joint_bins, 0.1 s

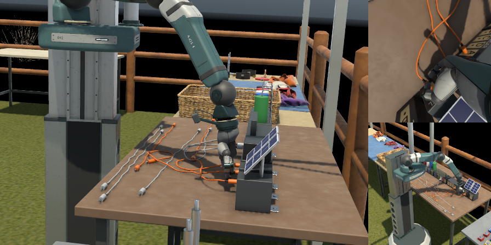R joints -58 83 63 21 -120, 426 509 44, 69 12 -71, -72 16 -68, 8, tips 19 31 105, 18 63 107, 6 44 65. Torso joints 876. Base. Camera 1855 373 498, -98 0 -21, -1 100 4

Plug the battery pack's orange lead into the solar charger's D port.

127 115 152 115 138 27 128 128 128 128 128 128 128 128 129 128 128 128 128
